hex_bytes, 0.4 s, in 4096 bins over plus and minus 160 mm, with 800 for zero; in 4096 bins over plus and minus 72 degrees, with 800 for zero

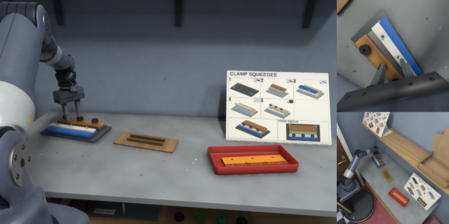R -407 378 860, 0 100 0, -57 0 -82, 42. Base. Camera 458, 0 38 92, 100 -1 0

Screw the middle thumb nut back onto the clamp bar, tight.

7586727F67FD808BBF9EA800800800
